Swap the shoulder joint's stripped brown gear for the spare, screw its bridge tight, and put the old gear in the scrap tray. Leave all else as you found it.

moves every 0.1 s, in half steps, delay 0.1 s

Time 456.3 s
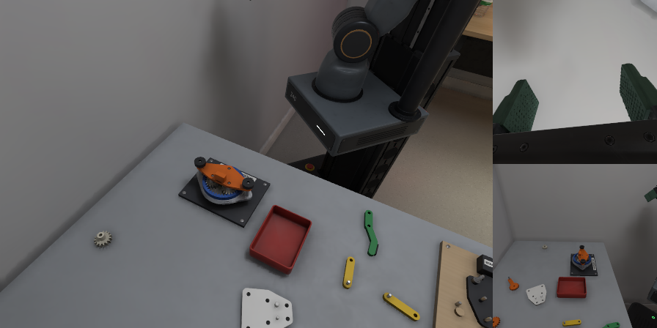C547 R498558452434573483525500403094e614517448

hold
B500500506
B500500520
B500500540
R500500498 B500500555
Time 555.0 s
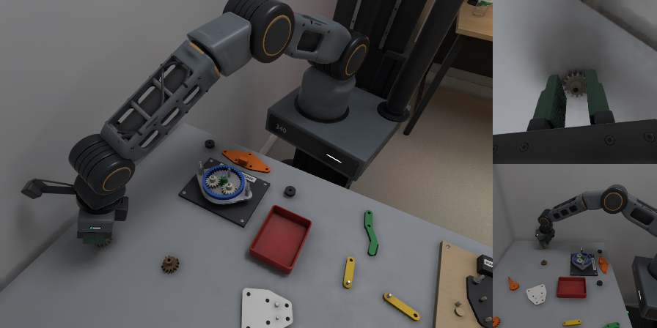C547 R431631326466594493480500598025e506553381

hold
R500500500
hold
R500500500500500500483
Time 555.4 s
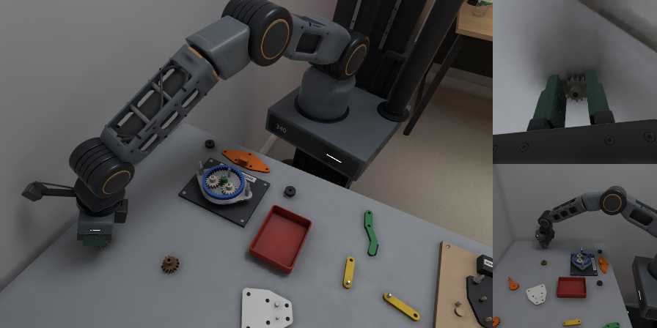C547 R430631326466594493480500598025e506554381

hold
hold
hold
hold
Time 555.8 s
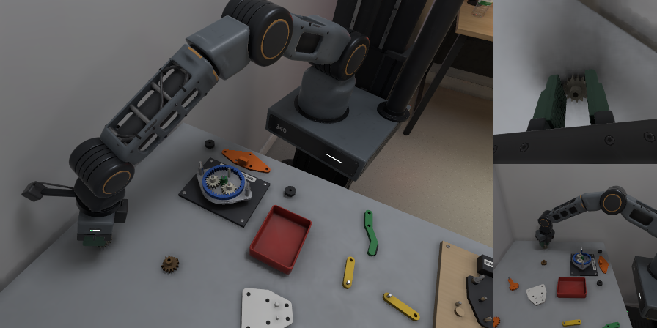C547 R430631326466594493480500598018e506554381

hold
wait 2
R500496500500500500495
R502470500500494500500
R506438500500488498500
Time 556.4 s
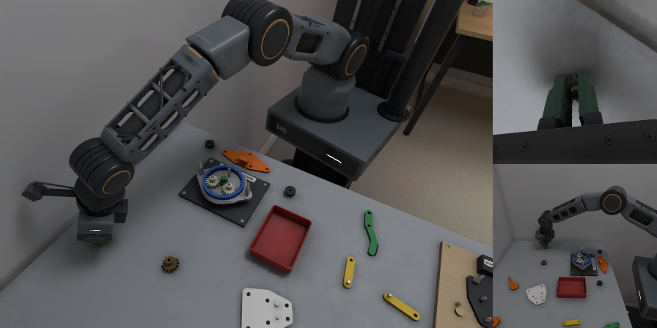C547 R430631326466594493480500598011e506553382

R518414507500478498500
R531412516500470496500
R554426530502464496500
R571446541502464496500
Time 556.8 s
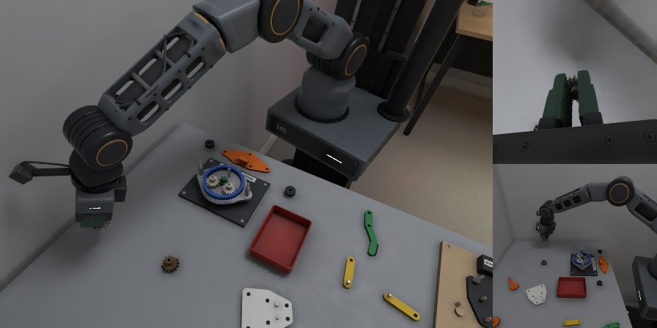C547 R435614328469594487463500593011e512538388

R585470548500468498500
R590488553500470498500
R594498553500470498500
R596498553500472498500
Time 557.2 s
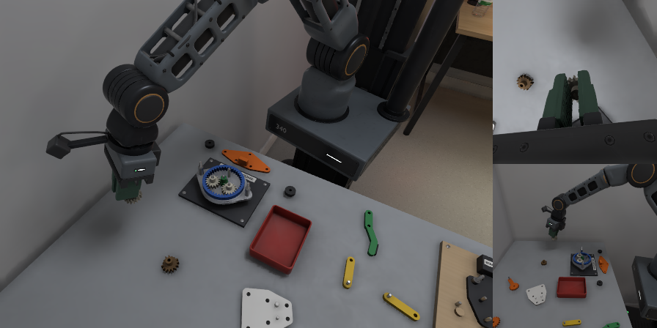C547 R451609337473595482444500583011e521526396

R596498555500472500500
R594500555500472500500
R594500553500472500500
R594500553500472500500
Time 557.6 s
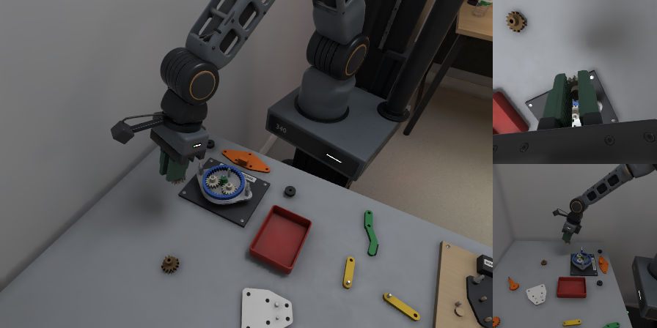C547 R473609350478594476427500568011e536513409

R594500553498472502500
R586504551498472502500
R560520535500476500500
R531534518500482500500
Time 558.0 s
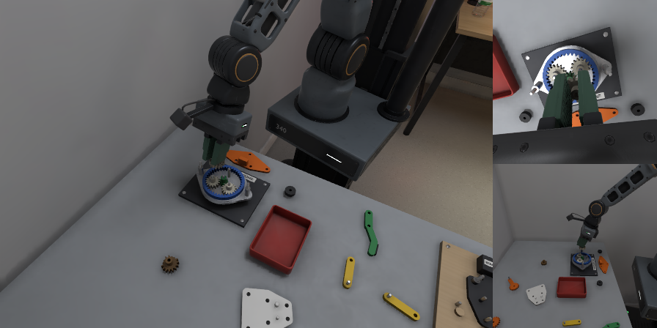C547 R491609360482594470415500552011e547508418

R510536507
R504526502
hold
R500504500
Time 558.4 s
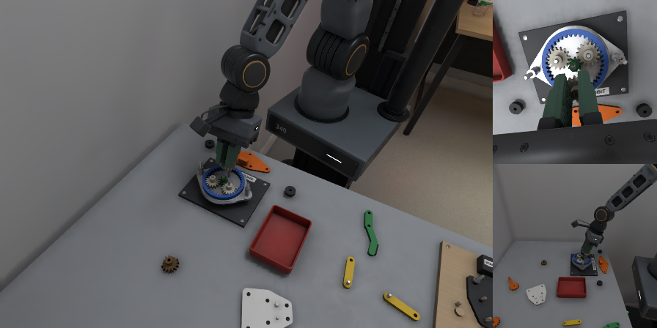C547 R494615361484594469412500547011e545509416

hold
hold
hold
R500500500500498500500
R500502500500496500500
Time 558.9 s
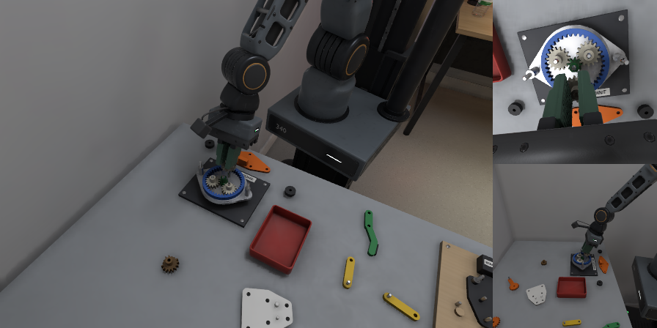C547 R494616361484594469412500547011e545509416

R502506500
R502508500500498500500
R502508500
R500510500502498500500
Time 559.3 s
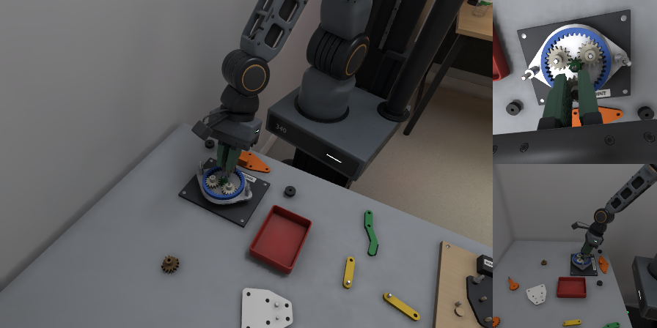C547 R494617361484594469411500545011e544509416

R500510500
R500510500500500500500
R500510502
R500512502
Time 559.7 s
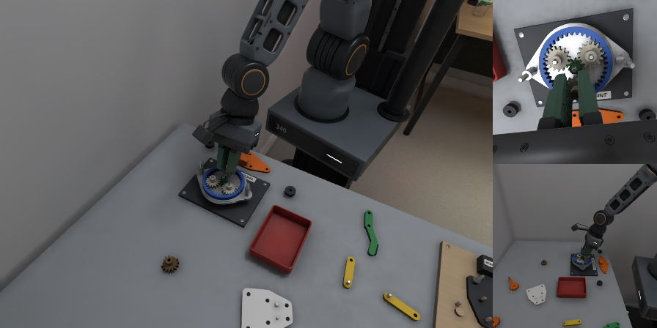C547 R494619361484594469411500545011e543510414

R500512500
R500512500
R500512500
R500512500
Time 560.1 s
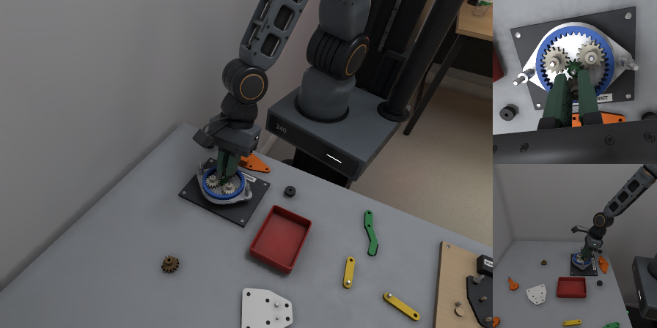C547 R494622361484594469411500545011e541511413

R500512502
R500510502
R500508500
hold
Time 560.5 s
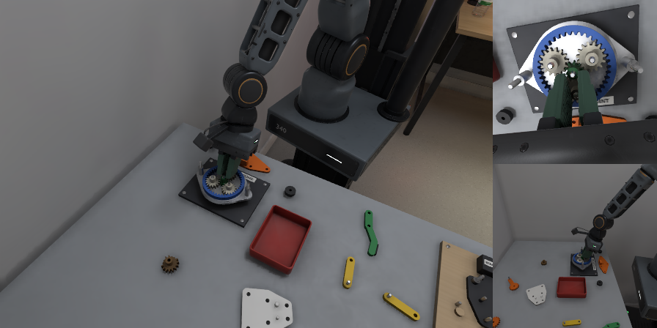C547 R494624361484594469411500545011e540511412

hold
R500502500500500500515
hold
hold
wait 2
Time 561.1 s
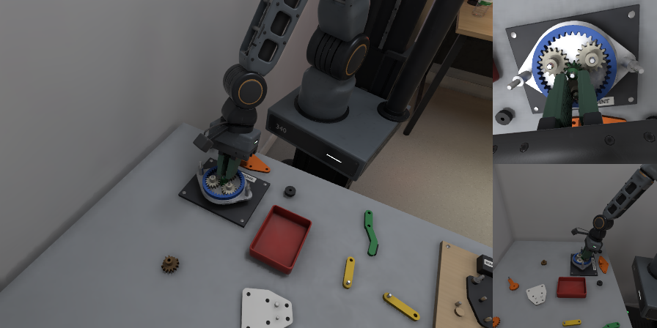C547 R494624361484594469411500545019e540511411

hold
R500494500
R500468500500498500500
R500444500502496500500
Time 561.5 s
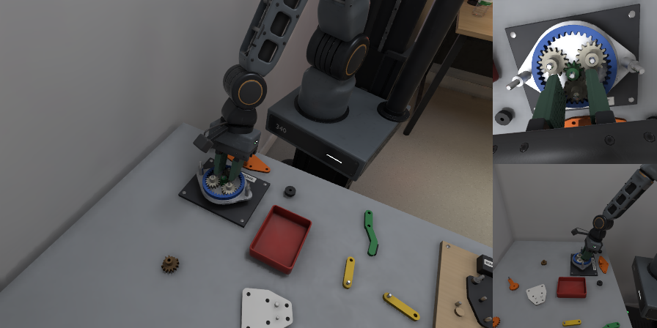C547 R494623361485594469411500545026e541511413

R502448504506484502500
R504468506510472505500
R505484512512466507500
R509490519512466507500
